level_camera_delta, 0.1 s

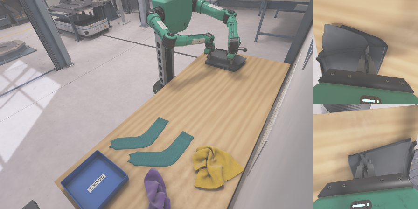R 416 785 1483, 19 95 23, 59 -30 75, 10. L 575 787 1354, 19 95 23, -59 30 -75, 7. Base. Camera 1646, -7 67 74, 99 10 0

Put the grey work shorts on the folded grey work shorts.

R496502498514499489497 L498501498513500489497 B500500500
